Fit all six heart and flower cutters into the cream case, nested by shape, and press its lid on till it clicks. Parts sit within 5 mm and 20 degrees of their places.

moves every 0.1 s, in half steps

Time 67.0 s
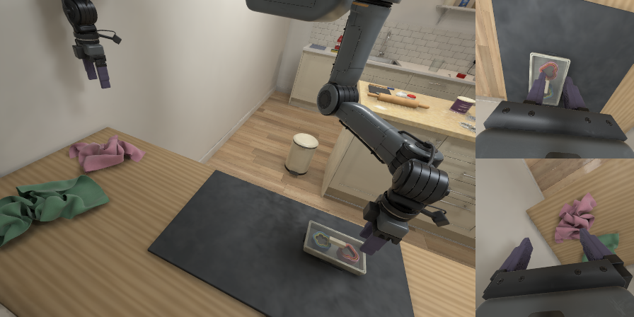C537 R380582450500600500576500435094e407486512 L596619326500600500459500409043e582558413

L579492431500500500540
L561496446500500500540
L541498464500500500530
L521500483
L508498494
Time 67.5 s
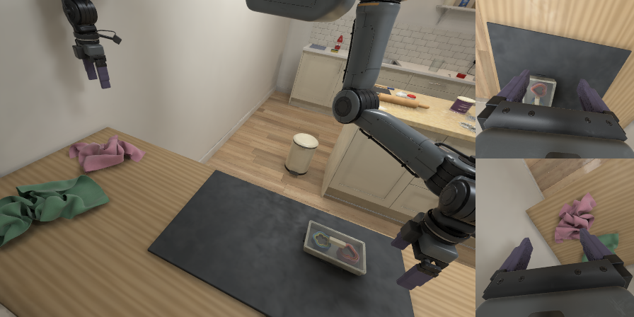C537 R381582450500600500576500435094e407486512 L609618316499600501459500409094e588556398

L500500500
hold
hold
hold
hold
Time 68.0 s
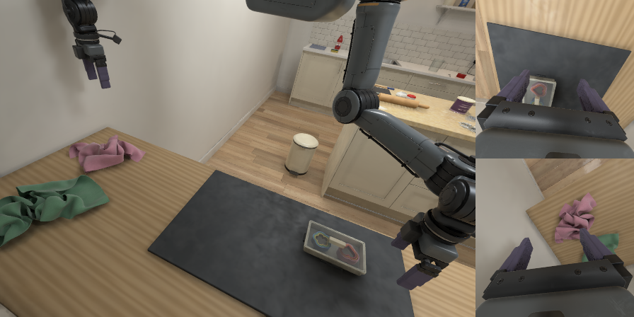C537 R380582450500600500576500435094e407486512 L609618316499600500459500409094e589556398

hold
hold
hold
hold
hold
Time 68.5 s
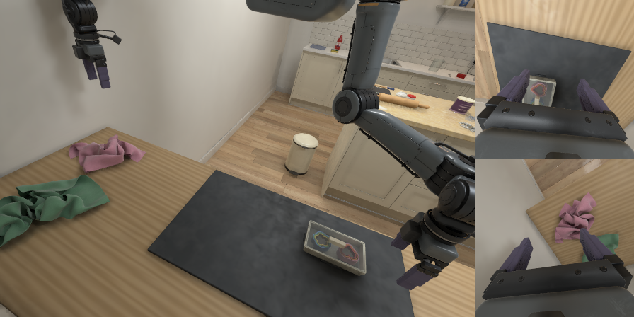C537 R380582450500600500576500435094e407486512 L609618316499600500459500409094e589556398

done
